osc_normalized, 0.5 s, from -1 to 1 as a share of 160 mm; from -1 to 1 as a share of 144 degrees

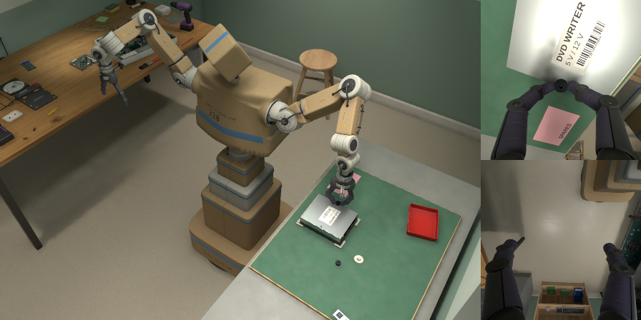R 309 -468 267, 0 0 -100, 0 100 0, 126, tips 0 -74 146, 0 74 147. L 122 575 77, 0 0 -100, 41 -91 0, 17, tips 0 17 146, 0 -16 146. Base. Camera 1207 914 1386, -57 -43 -70, -59 81 -2

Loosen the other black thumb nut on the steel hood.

[0.000, 0.000, 0.000, 0.000, 0.000, 0.000, -1.00, 0.000, 0.000, 0.000, 0.000, 0.000, 0.000, 0.000, 0.001, 0.003, -0.001, 0.000, 0.425, 1.00, 0.000, -0.048, -0.023, 0.000, 0.086, -0.041, 0.000, 0.000, 0.000]
